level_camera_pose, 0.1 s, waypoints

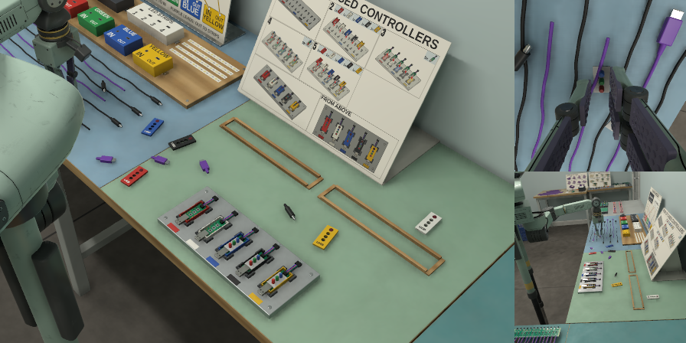R -417 968 1264, 0 100 0, -53 0 -85, 18. Base. Camera 1006, 0 69 72, 100 0 0
R396742566500600500447500415018 B500500500

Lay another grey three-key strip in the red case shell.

R396746566500600500447500415018
